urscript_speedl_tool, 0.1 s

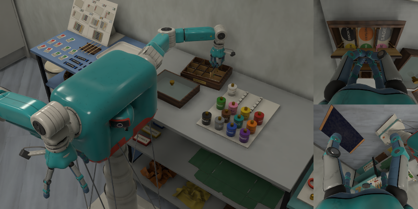R -271 803 647, 0 100 0, 60 0 80, 126, tips 0 -73 123, 72 0 123, 0 72 123, -72 0 123. L 305 1214 1760, -2 100 2, 25 3 -97, 3, tips 0 8 122, 9 0 123, 0 -9 122, -9 0 122. Base. Camera 2109, -2 65 76, 100 3 0

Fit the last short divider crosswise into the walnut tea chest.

speedl(in_tool([0.000, 0.000, 0.000, 0.00, 0.00, 0.00]), a=5) # right
rq_move(0) # right
set_thumb([0.000, 0.000, 0.000]) # right
set_index([0.000, 0.000, 0.000]) # right
set_middle([0.000, 0.000, 0.000]) # right
set_ring([0.000, 0.000, 0.000]) # right
speedl(in_tool([0.001, 0.000, 0.007, 0.00, 0.00, 0.05]), a=5) # left
rq_move(255) # left
set_thumb([0.000, 0.000, 0.000]) # left
set_index([0.000, 0.000, 0.000]) # left
set_middle([0.000, 0.000, 0.000]) # left
set_ring([0.000, 0.000, 0.000]) # left
set_base([0.000, 0.000, 0.00])
